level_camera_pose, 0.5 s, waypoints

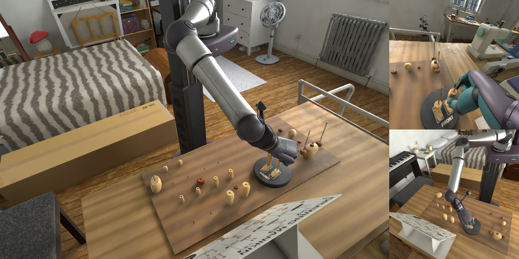R 250 595 537, 8 93 35, 98 0 -22, 8, tips 15 31 123, 15 62 125, 7 45 63, -10 43 56, -22 42 51. Base. Camera 721, -5 64 76, 100 8 0
R562649384508593535598500478008t500500500i500500500m500500500r500500500l500500500 B500500500

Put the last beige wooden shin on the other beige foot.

R562658384508593535598500478000t500509498i501490497m500499500l501499500
